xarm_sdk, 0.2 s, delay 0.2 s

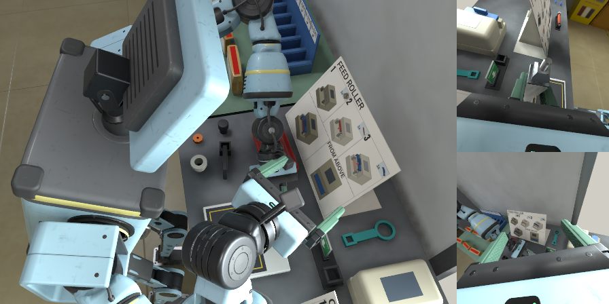R 427 -150 1328, 64 65 -41, 69 -72 -5, 110. L 420 -39 976, 16 -76 -63, -98 -21 0, 26. Base. Camera 313 -422 1875, -2 52 -85, 100 3 -1
right.set_servo_cartesian([426.7, -150.1, 1327.8, -173.5, -65.9, 38.0])
right.set_gripper_position(850)
left.set_servo_cartesian([419.7, -39.3, 975.7, 179.6, -51.1, -77.8])
left.set_gripper_position(199)
base.move(0.0, 0.0, 0.0)

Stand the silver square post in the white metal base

right.set_servo_cartesian([426.5, -150.2, 1327.9, -173.4, -65.9, 38.0])
left.set_servo_cartesian([420.8, -38.6, 966.1, 179.6, -51.1, -77.7])
left.set_gripper_position(0)
base.move(-0.2, 0.0, 0.0)
